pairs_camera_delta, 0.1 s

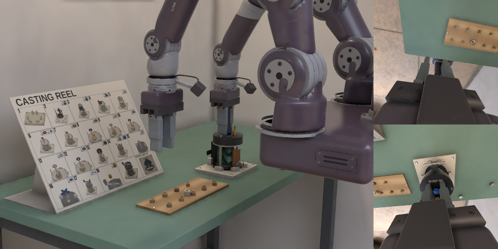R 114 14 1717, -1 98 20, 51 -17 84, 22. L -55 44 1294, -1 98 21, 59 -16 79, 32. Base. Camera 1348, 1 -98 -21

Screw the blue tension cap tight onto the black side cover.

R: position x=-2 y=+1 z=-5 rotation rx=+0.3 ry=-29.8 rz=-6.4 | L: position x=+0 y=+0 z=+0 | base forward=+0 left=+0 turn_left=+0.0
